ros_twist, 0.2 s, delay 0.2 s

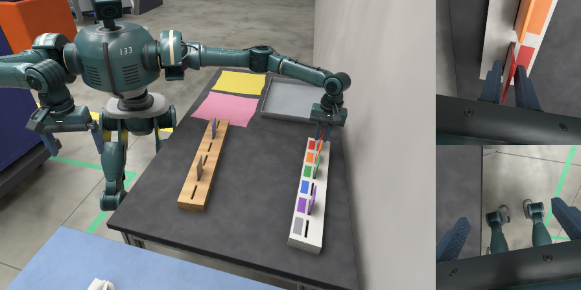R 475 -30 201, 0 0 -100, 0 -100 0, 110. L 314 731 77, 0 0 -100, -43 -90 1, 18. Base. Camera 1057 303 654, -78 6 -62, 8 100 0

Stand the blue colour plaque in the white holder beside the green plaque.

right_twist: {linear: {x: 0.000, y: 0.000, z: 0.000}, angular: {x: 0.00, y: 0.00, z: 0.00}}
right_gripper: {position: 0.110}
left_twist: {linear: {x: 0.000, y: 0.000, z: 0.030}, angular: {x: 0.00, y: 0.00, z: 0.00}}
left_gripper: {position: 0.018}
cmd_vel: {linear: {x: 0.000, y: 0.000}, angular: {z: 0.00}}
